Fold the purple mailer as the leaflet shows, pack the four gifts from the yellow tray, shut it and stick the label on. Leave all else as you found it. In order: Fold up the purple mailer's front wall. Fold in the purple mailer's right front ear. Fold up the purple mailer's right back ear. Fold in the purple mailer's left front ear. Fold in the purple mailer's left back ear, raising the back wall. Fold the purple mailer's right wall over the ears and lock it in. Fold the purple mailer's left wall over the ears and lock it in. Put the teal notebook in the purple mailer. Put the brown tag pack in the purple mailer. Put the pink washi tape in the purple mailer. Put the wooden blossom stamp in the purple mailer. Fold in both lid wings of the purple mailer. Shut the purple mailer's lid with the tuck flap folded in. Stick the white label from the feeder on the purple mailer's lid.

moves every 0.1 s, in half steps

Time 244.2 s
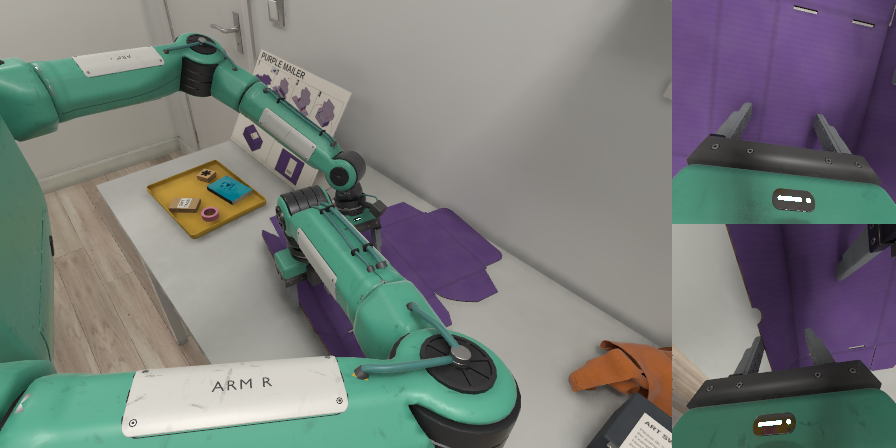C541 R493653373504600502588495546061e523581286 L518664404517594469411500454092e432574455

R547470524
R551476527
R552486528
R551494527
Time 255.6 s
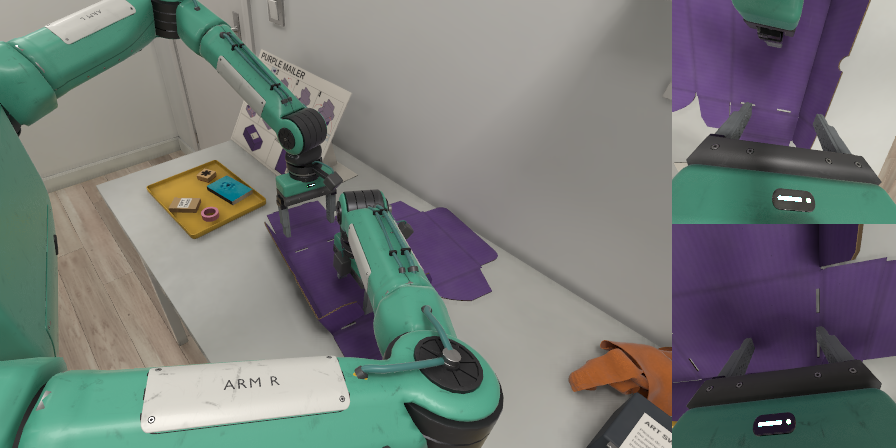C541 R514662381500600500547500412092e522587289 L487641409504600493412501452092e417546464

R498530499 L393486499509500508500e449474523
R501528498 L392490498509500505500e453482518
R500520497 L393508496506500505500e448512527
L402528496e447542531
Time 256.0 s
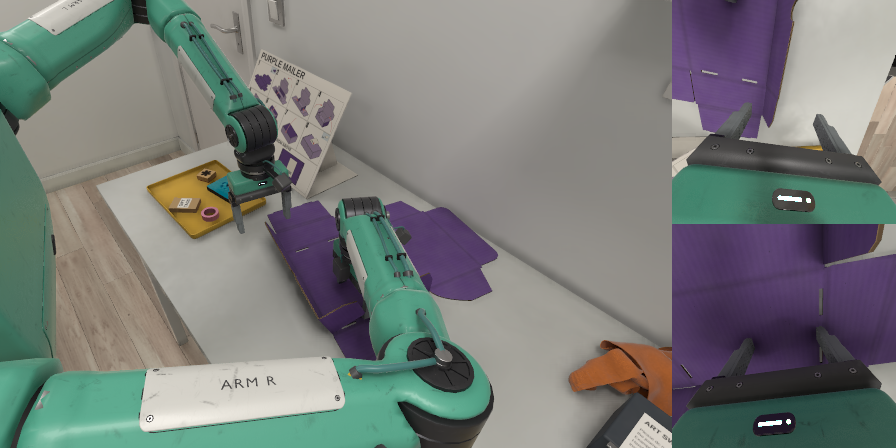C541 R514665381501600500547500412092e521589290 L463640409501600500412501452092e405543469

L420542495e456552528
L441548495e469560521
L469554497e486558514
L493556502e506542502
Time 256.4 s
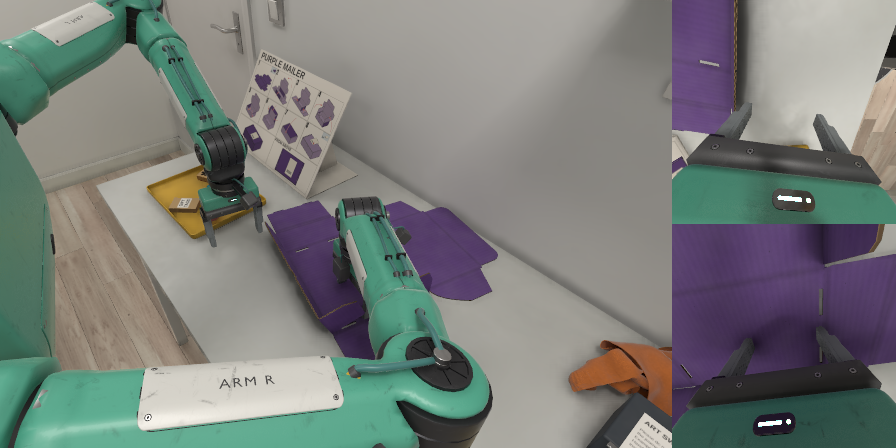C541 R514665381501600500547500412092e521589290 L450651409500600500412500452092e398555474

L520536514
L543506523
L564484523
L578474513
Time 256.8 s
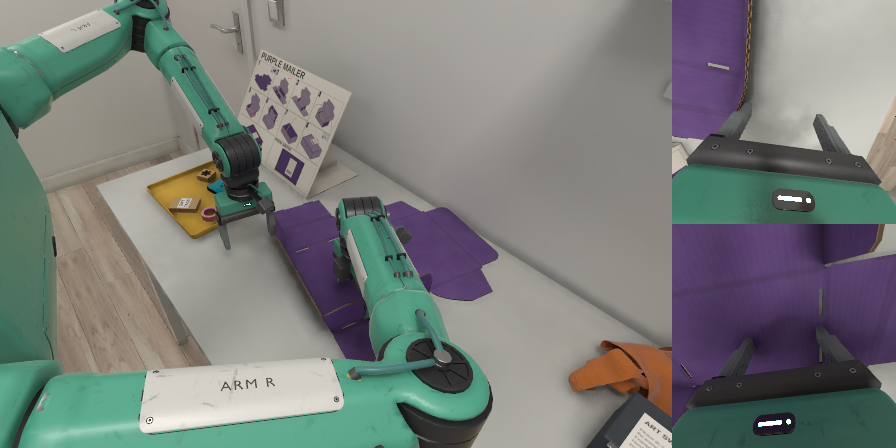C541 R514665381501600500547500412092e521589290 L458654413500600499412499452092e401557473

L581476490
L575482467e574490465
L561496452
L548510446501502498500
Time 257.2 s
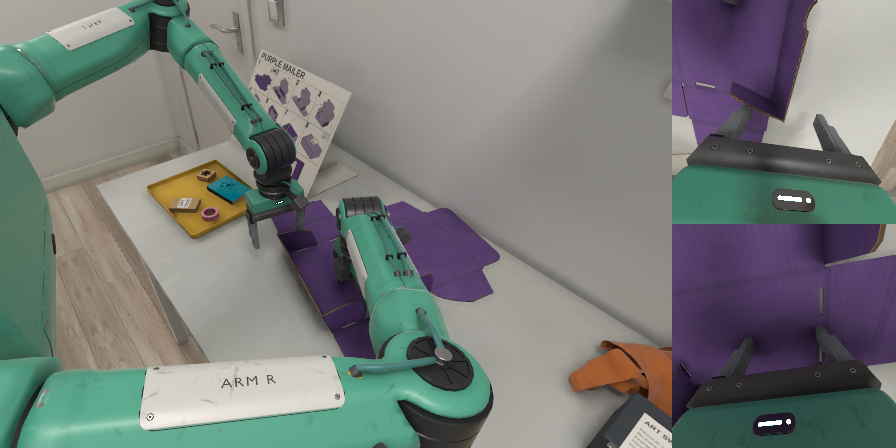C541 R514665381501600500546500411092e521589290 L474651408499600500412499452092e415555467

L540520455
L534522469
L520516483
hold
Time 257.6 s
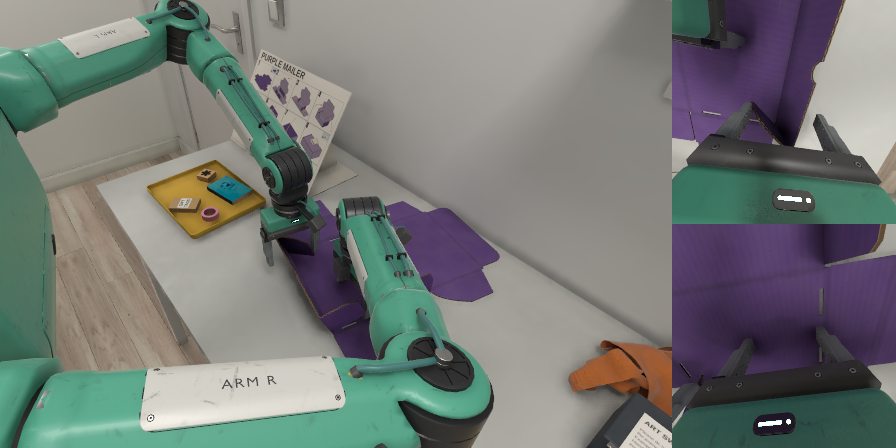C541 R514665381501600500547500412092e521589290 L481655400500600500412500453092e424559461

hold
hold
hold
hold
R497522495499498502500 L499500504500500500460
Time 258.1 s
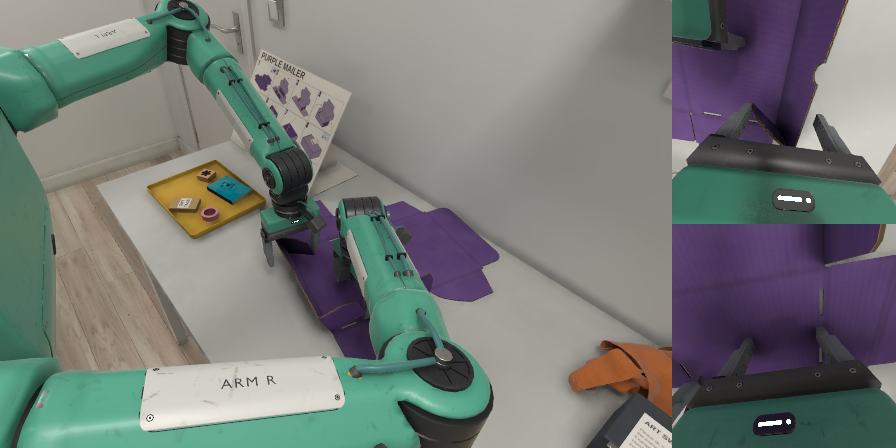C541 R514665381501600500547500412092e521589290 L481655400500600500412500453092e424559461

R497524495 L499500507500502500460
R498526496 L499500510500502500460
R498526496497500500500 L499500510500502500460
L502500510500504500462
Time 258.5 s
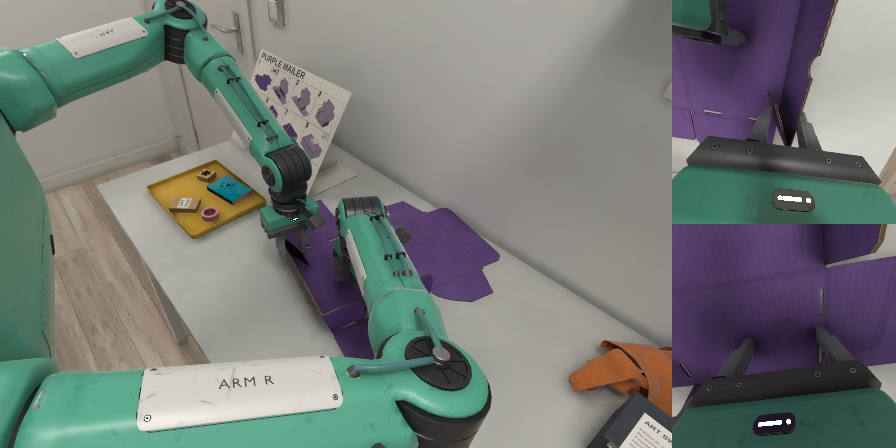C541 R514665381501600500547500412092e521589290 L481655402500600500411500454025e423559462

L505500510
R501526493 L497502503500502503500
hold
hold
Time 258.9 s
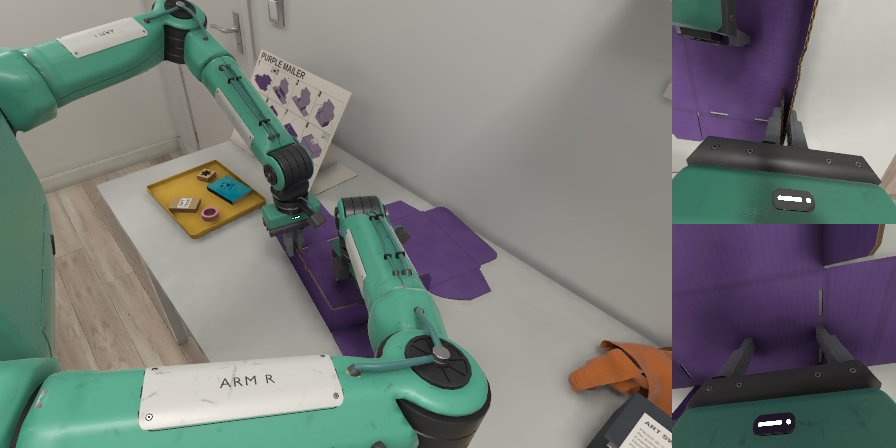C541 R513665381501600500547500412092e521589290 L482655403501600500411501455010e423559462

L498494506500500503540
L498484512500498503540
L502468523502488501540e486478507
L507460529500474500526e484476507
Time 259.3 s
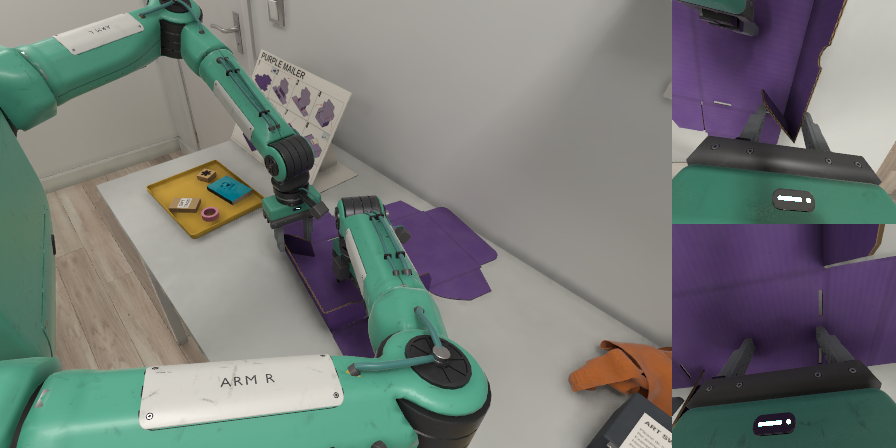C541 R513665381501600500547500412092e521589290 L482650407500600500414500449060e421557463

L513454540500458500500e473474514
L517454551499448502500e474478512
L523470553499444502500
L527488552497444500500
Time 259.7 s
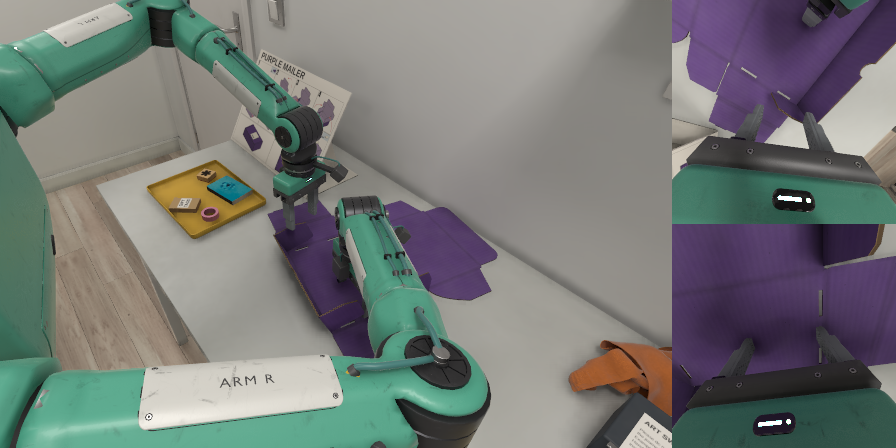C541 R513665381501600500547500412092e521589290 L486643418500600499441499419060e415552466

L528500550497444500500
L528506550498444499500
L528510547498444499500e503510500
L531514544497442500500e508506496
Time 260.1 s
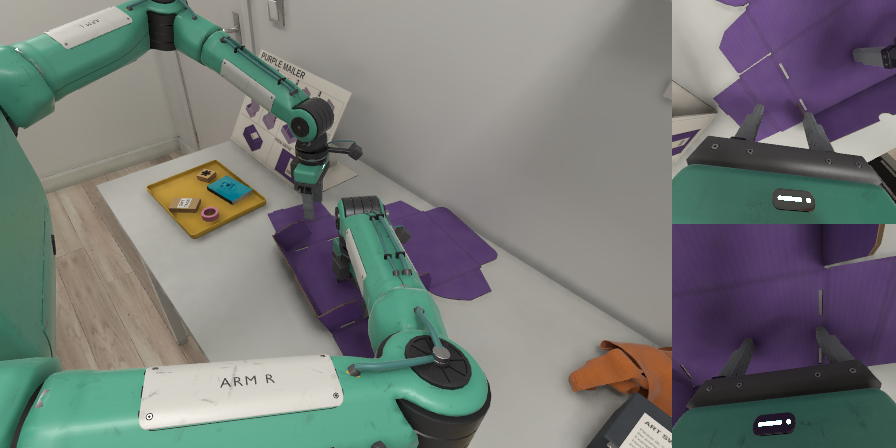C541 R513665381501600500547500412092e521589290 L492644429501600497480497402060e413554468

L533520541497442500500
L536526538496444502500
L541530535496446502500
L547534534499446502500
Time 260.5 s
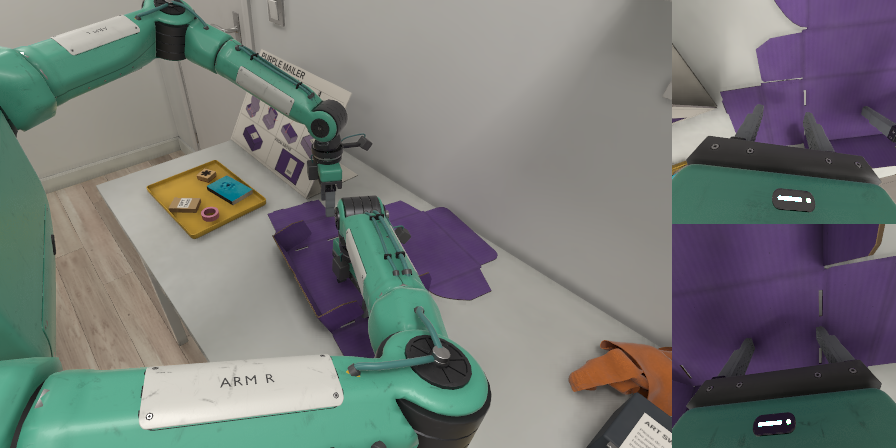C541 R513665381501600500547500412092e521589290 L501650438502600494524494403060e416559466

L553542537499454502500e541530477
L553550537498466499500
L542550528500480500500
L528544516
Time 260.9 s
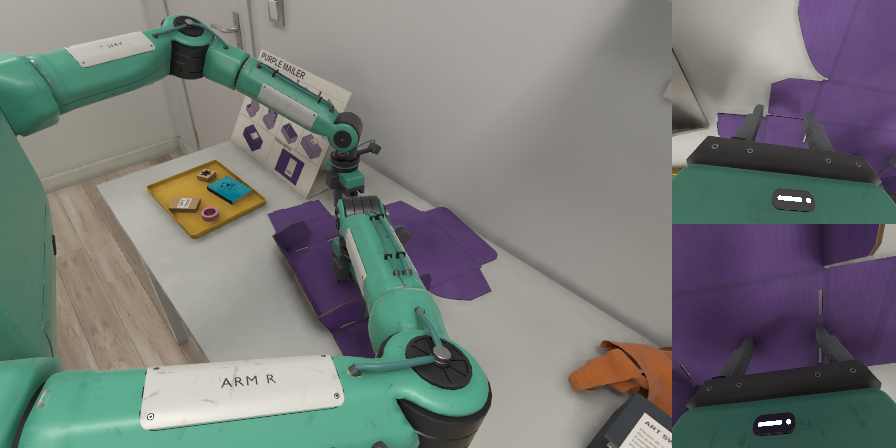C541 R513665381501600500547500412092e521589290 L511661445502600493545493411060e424567461

L515534507
L503526500
L498514499
hold
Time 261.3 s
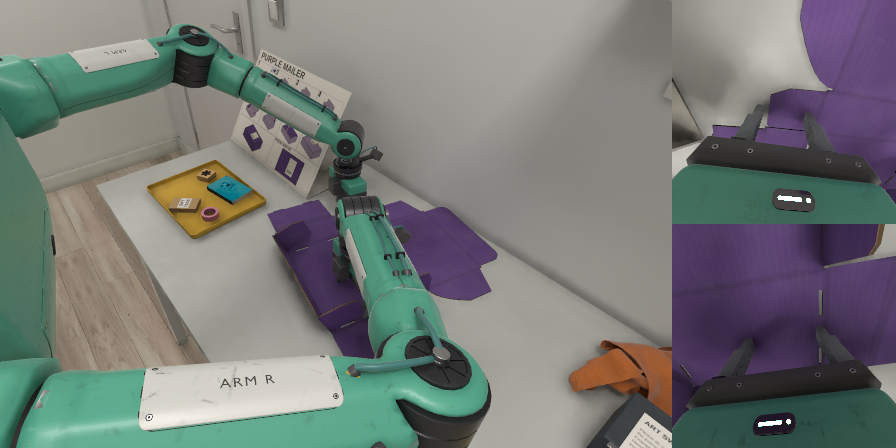C541 R513665381501600500547500412092e521589290 L512665445503600494544494411060e427570460

hold
L501502493
L503500487
L507498482498500499500
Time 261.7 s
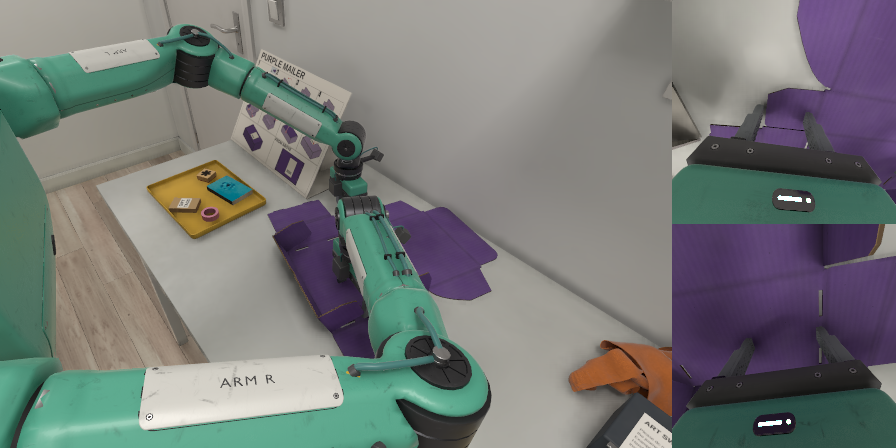C541 R513665381501600500547500412092e521589290 L512665444503600494545494411060e427570459

L507498482
L505494488
L503488490
L503480490
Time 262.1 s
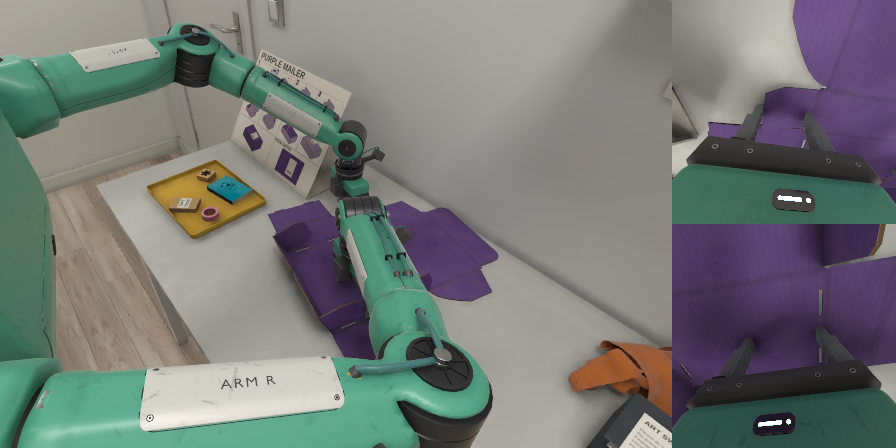C541 R514665381501600500547500412092e521589290 L513663443503600495545494411060e427570459

L503472487e504484498
L507464482e510480495
L509460476e507482495
L513456469e509478492
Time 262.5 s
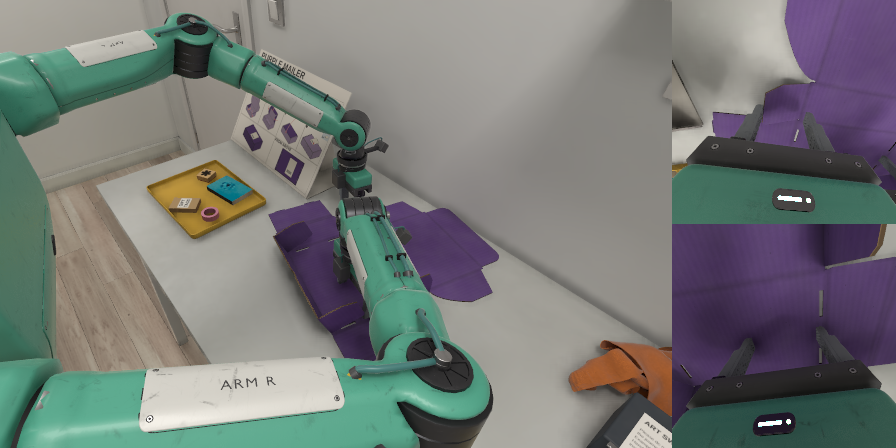C541 R514665381501600500547500412092e521589290 L514655441503600495545494411060e428565459

L518458460
L524464450
L527470449
L526482444496500499500
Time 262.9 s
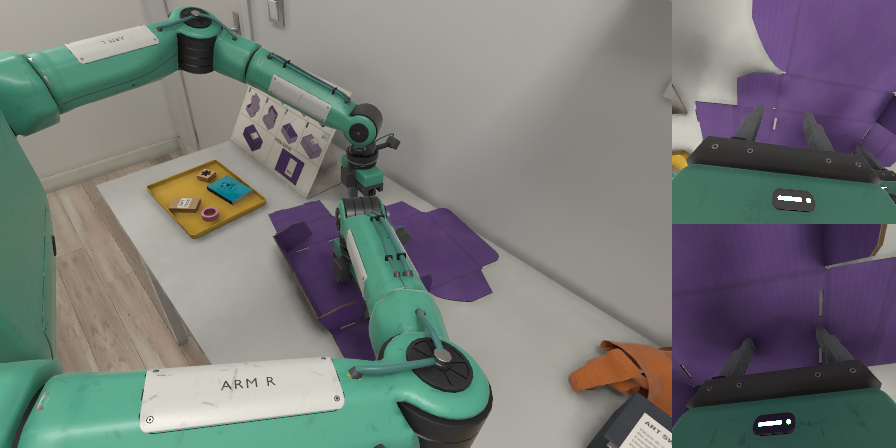C541 R514665381501600500547500412092e521589290 L520648430503600494544493411060e432561456

L528496442491500498500
L528510445487500494500e521520481
L526522451482500490500e513528490
L519534461479500488500
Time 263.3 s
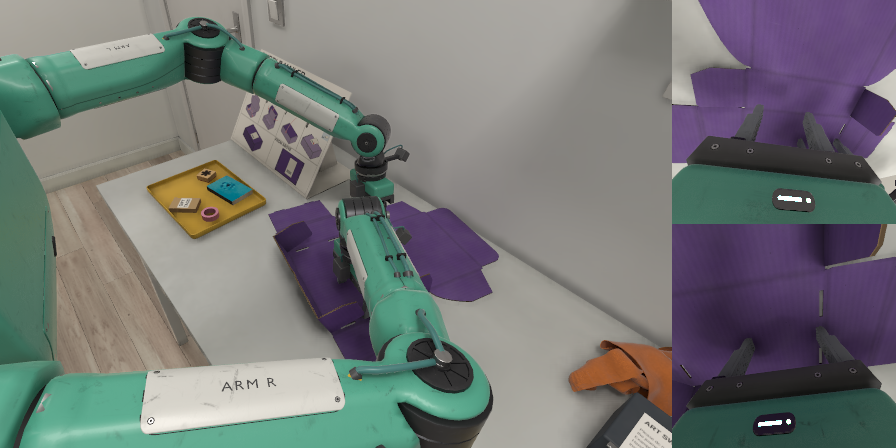C541 R514665381501600500547500412092e521589290 L525651418508598483544481412060e436565452

L511542475479500488500
L505544491482500490500
L500538503484500491500
L495526509
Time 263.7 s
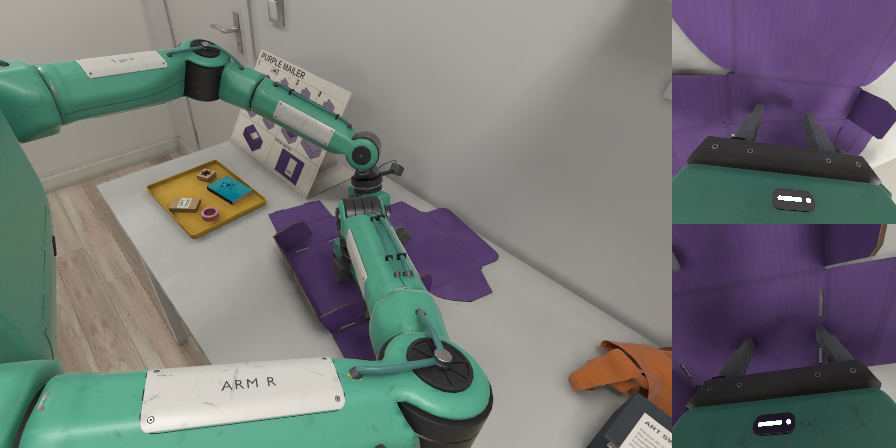C541 R514665381501600500547500412092e521589290 L526660417515594470542467416060e433575454

L494512510
L496504505
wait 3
L500500500
hold
L500502500
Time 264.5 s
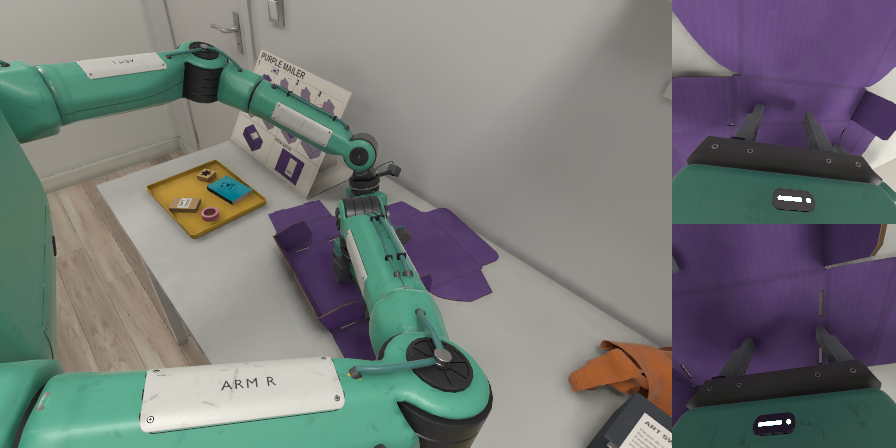C541 R514665381501600500547500412092e521589290 L525661418515594470542466416060e432577455

hold
L500500500
hold
L500496500
L496478502503500503500
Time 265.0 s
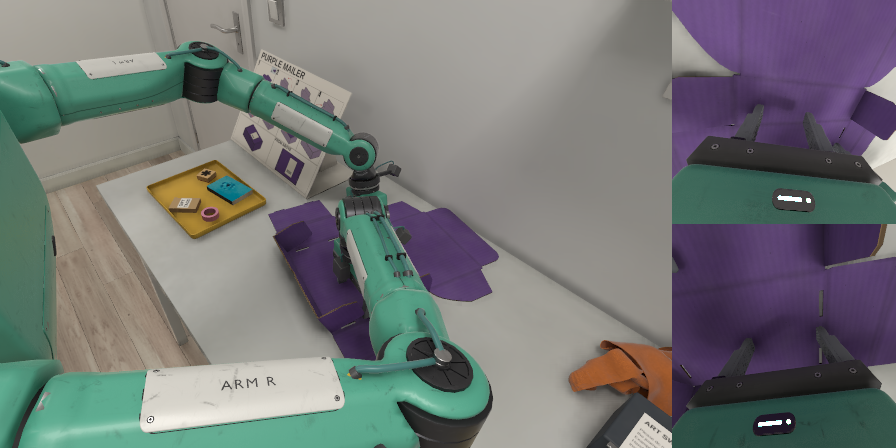C541 R514665381501600500547500412092e521589290 L525661418515594470542467416060e432577455

L488460508507500504500e502462504
L473460529512500507500
L458470553515500507500
L446474570518500510500
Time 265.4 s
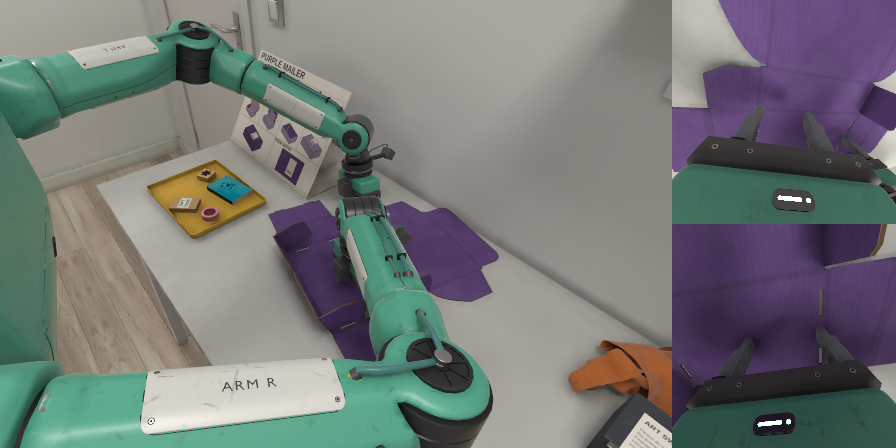C541 R514665381501600500547500412092e521589290 L518653427511597480543477413060e428568459

L443476577519500511500e467462524
L449482572518500510500e470466520
L460496563516500509500e478480513
L485526545510500506500
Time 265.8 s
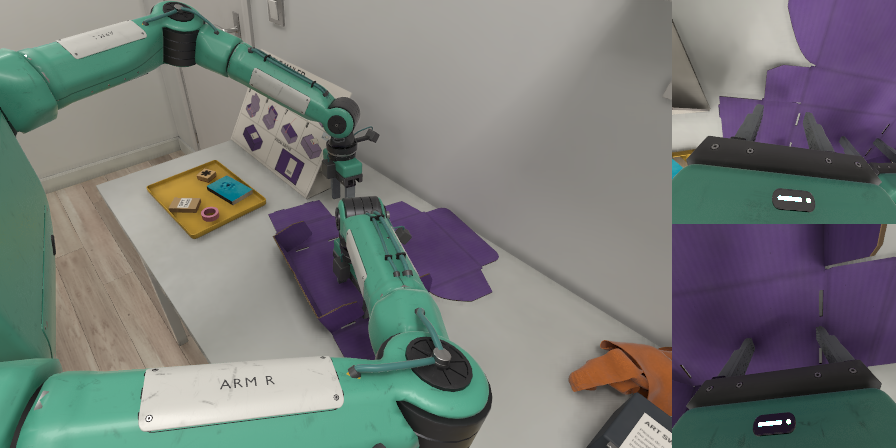C541 R514665381501600500547500412092e521589290 L508650442504600493544492411060e421561464

L509554533
L519562518502500501500
L518552510
L509540505
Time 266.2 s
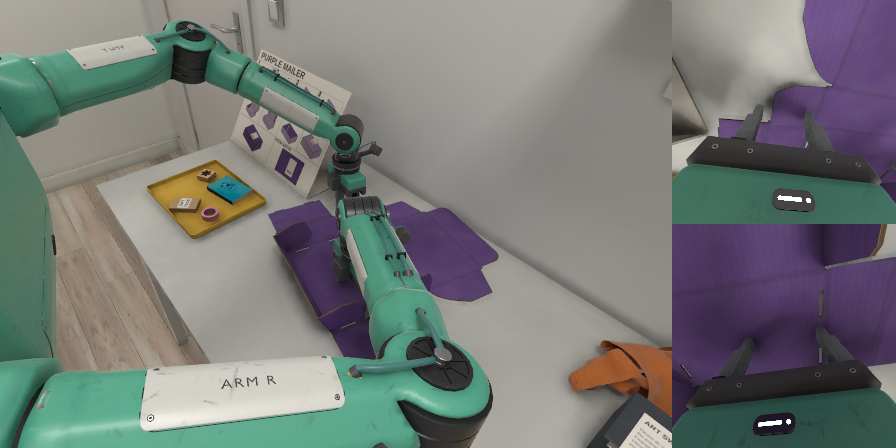C541 R514665381501600500547500412092e521589290 L511663446503600494545493411060e425569461

L502528501
L501514498
L501506498
hold
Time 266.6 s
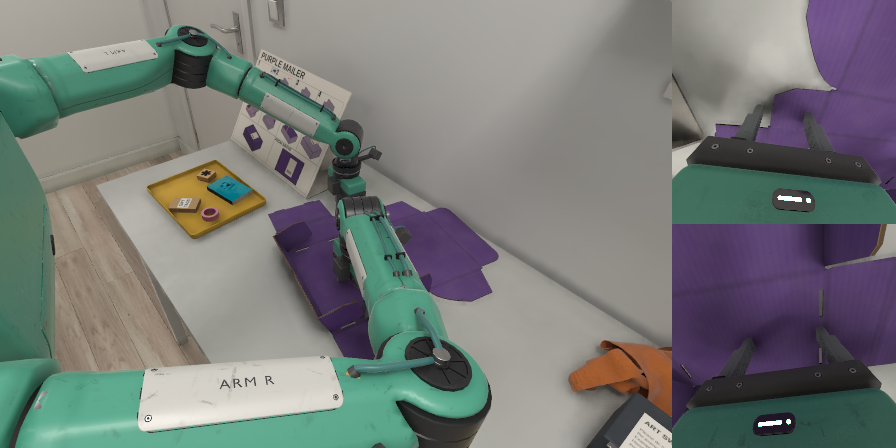C541 R514665381501600500547500412092e521589290 L511665446503600494545493411060e426571460

hold
L506504490e512502492
L513502482e519500487
L515500476
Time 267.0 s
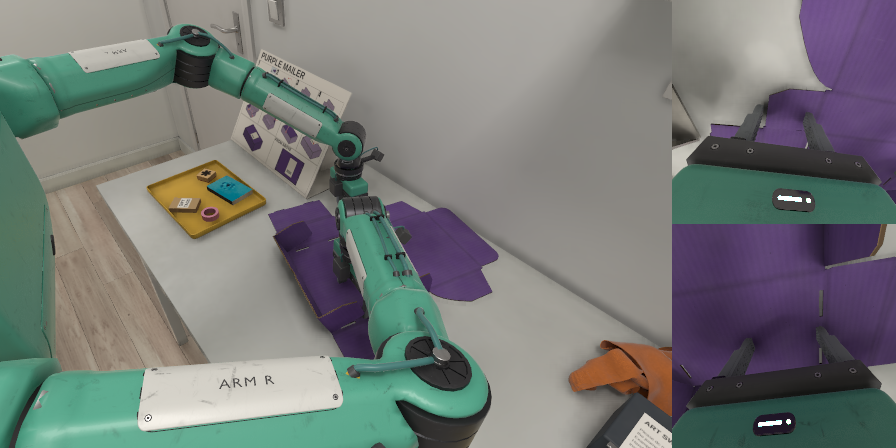C541 R514665381501600500547500412092e521589290 L513665444503600495545494411060e427570459

L511500478
L506496487
L503490487
L503482487
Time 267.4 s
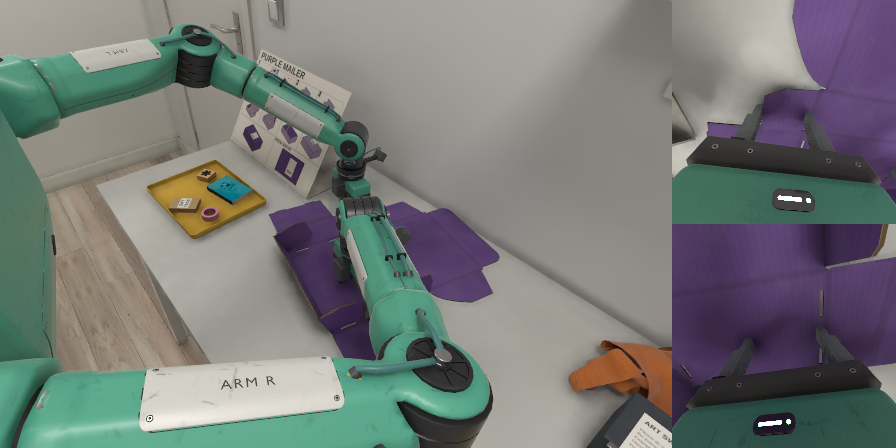C541 R514665381501600500547500412092e521589290 L514663443503600495545494411060e428570458

L504476485
L505468481
L509462476
L513458469
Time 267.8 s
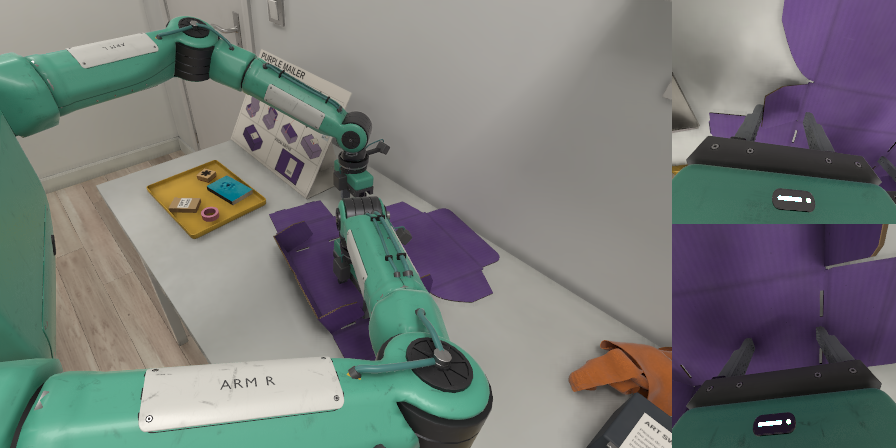C541 R514665381501600500547500412092e521589290 L515656440503600495544494411060e428567459

L518458463e517478486
L522462456e525476479
L526470451
L528482445496500499500
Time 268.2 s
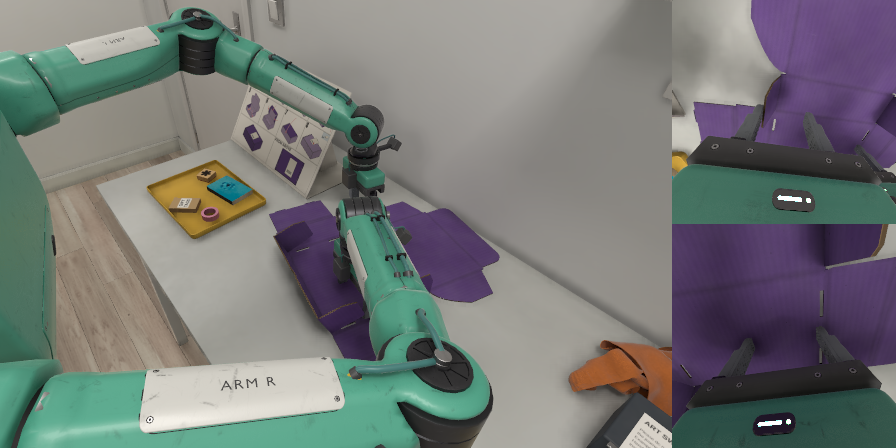C541 R514665381501600500547500412092e521589290 L520649429503600494544493411060e433562455

L526496444493500496500
L525510448487500494500
L524522453482500490500
L517536465478500489500
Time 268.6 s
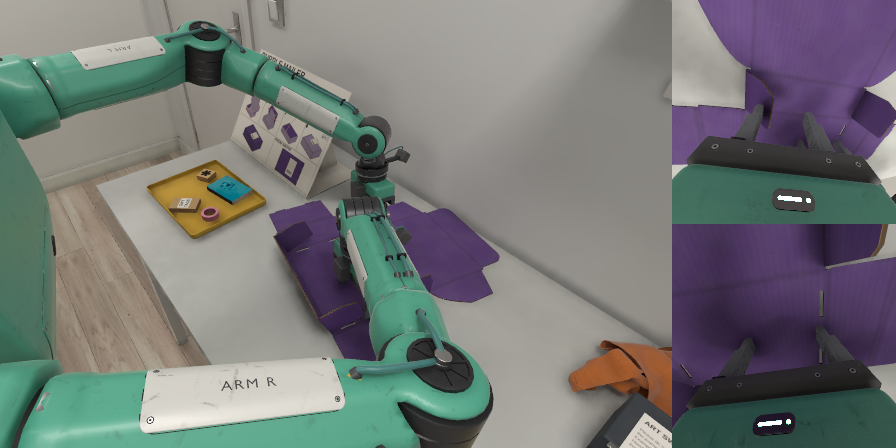C541 R514665381501600500547500412092e521589290 L526652418509598483544481412060e436567452

L508542481479500490500e495544503
L500544500482500490500
L495538509484500491500
L496526507490500494500
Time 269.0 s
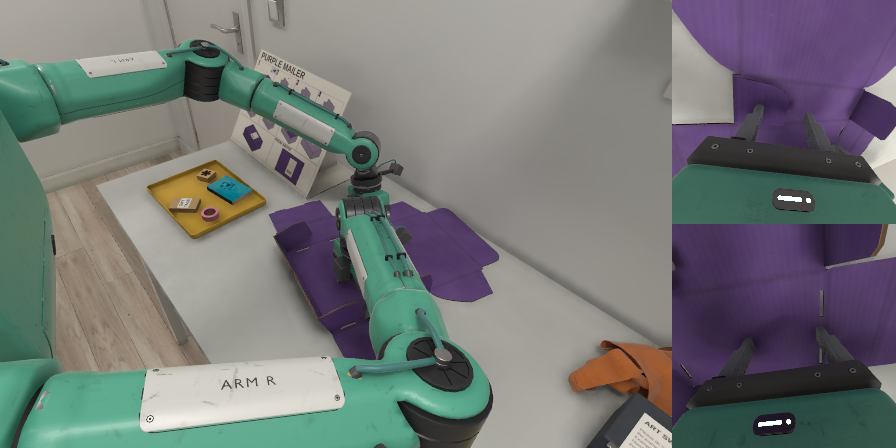C541 R514665381501600500547500412092e521589290 L526660418515594470542467416059e433576454

L500510500
hold
hold
L495480496505500504500
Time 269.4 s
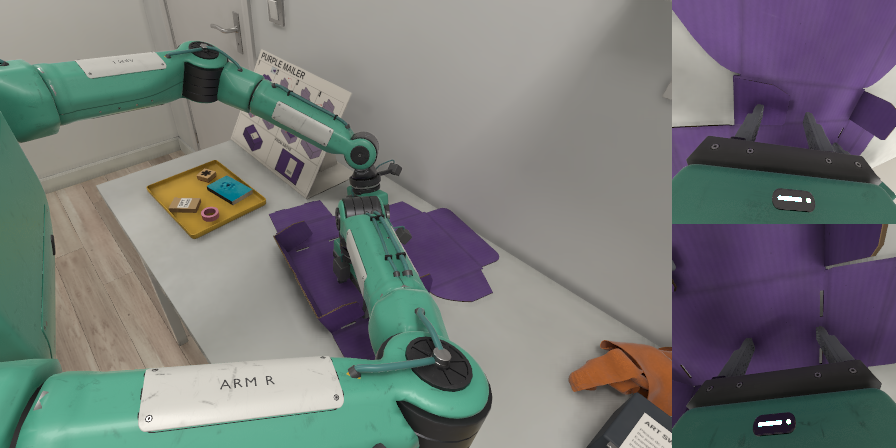C541 R514665381501600500547500412092e521589290 L526660418515594470542467416060e432577455

L488456498510502506500
L482446506515510504500
L474452515516518503500e498454506
L476460519516534500500
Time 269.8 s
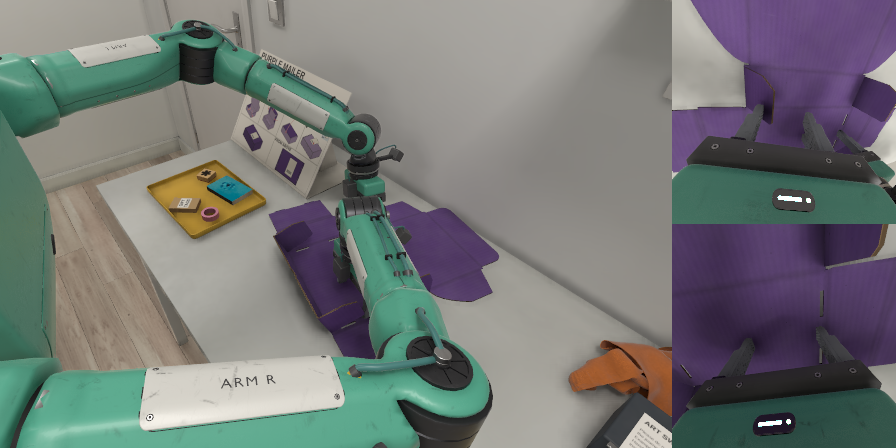C541 R514665381501600500547500412092e521589290 L521649420510597480533478408060e431567456

L480466520514550499500
L482470521513556498500
L483470523514558496500e495476503
L485472521514554496500e495478503
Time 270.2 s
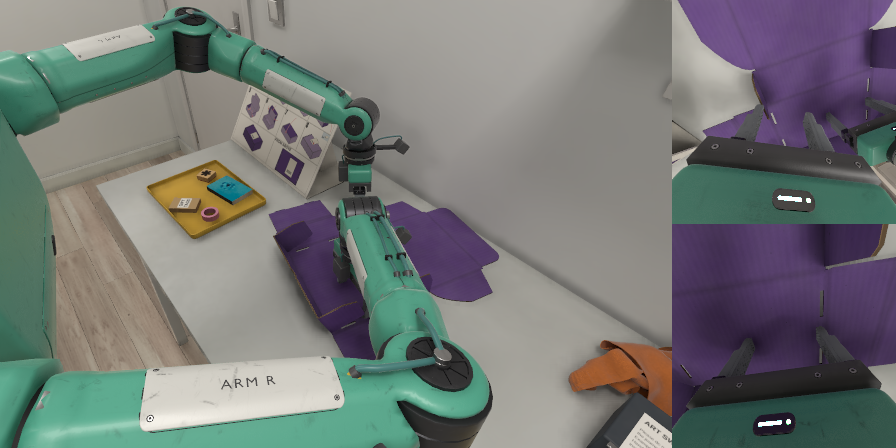C541 R514665381501600500547500412092e521589290 L517643425505599487491488401060e429562458

L487476518513544498500e495484503
L493486512506524500500e499496502
Le501500498
hold
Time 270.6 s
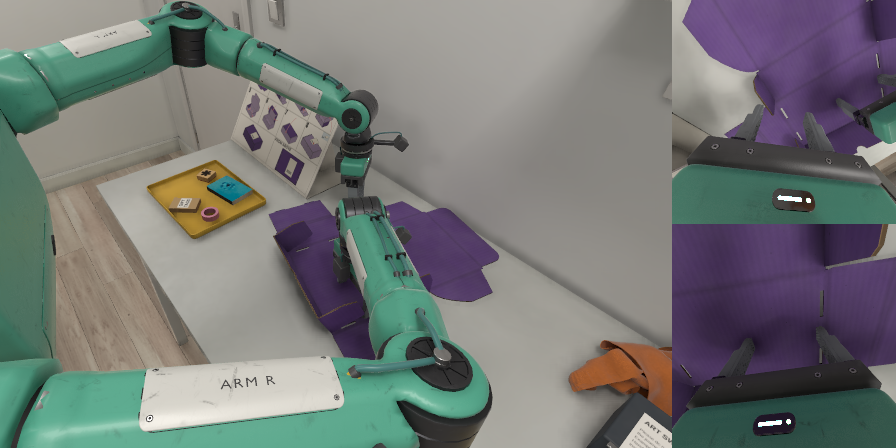C541 R514665381501600500547500412092e521589290 L516640427504599490476492403060e428560459

hold
hold
hold
L499504502503520500540
L499508504506542500540
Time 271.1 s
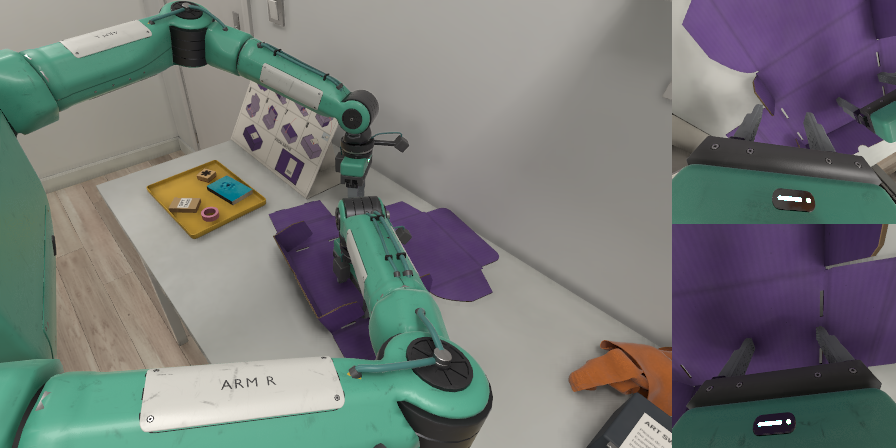C541 R514665381501600500547500412092e521589290 L516641427504600491470492405072e428560459

L501510508507554501538
L501510514508560499500
L503512518508562499500e512510492
L504512519507560501500e515504489
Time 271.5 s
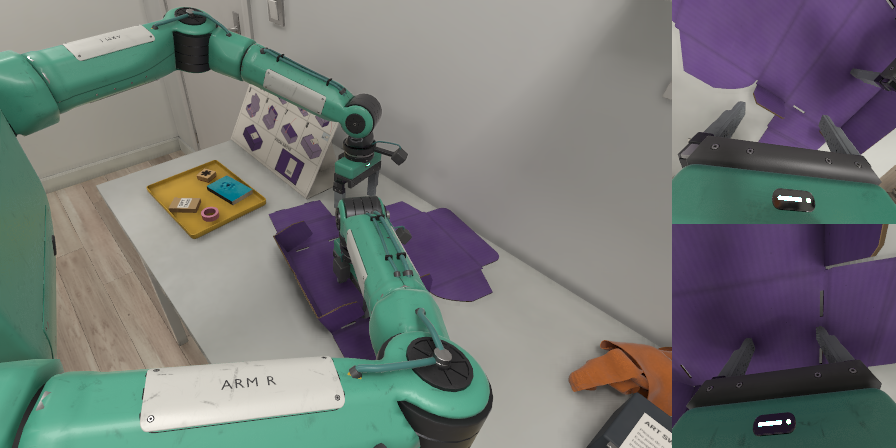C541 R514665381501600500547500412092e521589290 L516643430501600496432497427110e430562458

L506510518507556501500
L507514516506548500500
L505532510503530500500
L497546503503514500500
